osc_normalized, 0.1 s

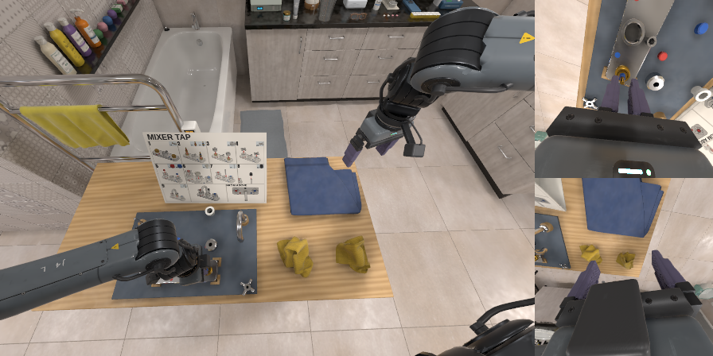R 421 -372 1205, 0 0 -100, 0 -100 0, 94. L 350 145 950, 0 -1 -100, 99 -15 0, 20. Base. Camera 221 -23 1636, 45 -17 -87, -35 -94 0

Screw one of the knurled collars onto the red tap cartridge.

[0.000, 0.000, 0.000, 0.000, 0.000, 0.000, -1.00, 0.078, 0.078, 0.037, 0.000, 0.000, 0.084, -0.27, 0.000, 0.000, 0.000]
